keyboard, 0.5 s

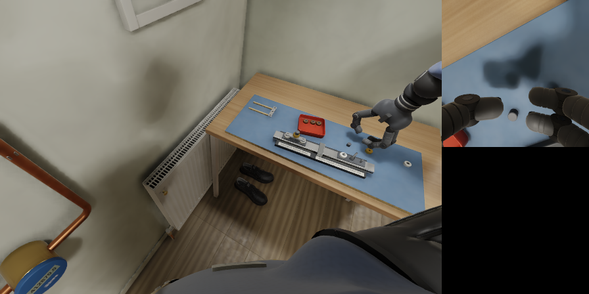R 550 550 492, -8 98 16, 48 18 -86, 25, tips 0 -25 158, 15 23 160, -15 23 160. Base. Camera 607, 0 78 62, 100 -1 0

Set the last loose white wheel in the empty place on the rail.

> d104 r1 s72 k6 q20 l5 x1
